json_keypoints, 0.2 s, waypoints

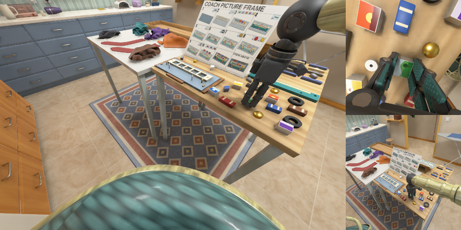R 544 -117 853, 0 0 -100, -96 27 0, 32. Base. Camera 110 30 1135, 62 25 -74, 38 -92 0
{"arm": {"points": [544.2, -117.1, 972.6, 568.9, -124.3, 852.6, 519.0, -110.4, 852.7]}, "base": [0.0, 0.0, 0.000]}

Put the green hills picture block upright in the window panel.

{"arm": {"points": [544.0, -117.1, 980.1, 553.7, -120.1, 860.1, 534.1, -114.6, 860.1]}}
